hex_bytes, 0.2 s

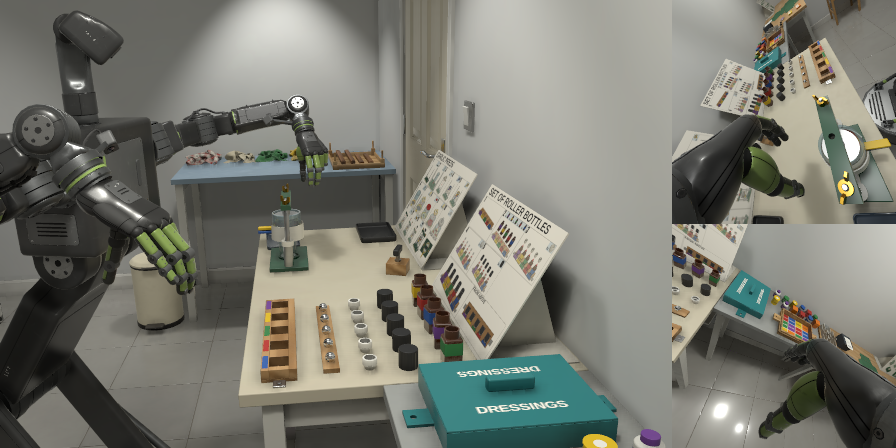R -259 284 756, -1 100 0, 98 1 -19, 96, tips 15 -12 123, 21 106 124, 4 106 125, -13 107 122, -28 104 102. L -92 360 1731, -1 100 -1, -40 1 92, 65, tips 15 -5 127, 24 -86 125, 6 -86 125, -10 -41 66, -22 -39 59. Base. Camera 597, -1 28 96, 100 3 0

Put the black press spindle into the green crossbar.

8008058028008008000008008008008008008008008008008008008008008008006455C48EB7E47EC5D76D78047FE8007FF8637FD80086A801800800800800800800800800800
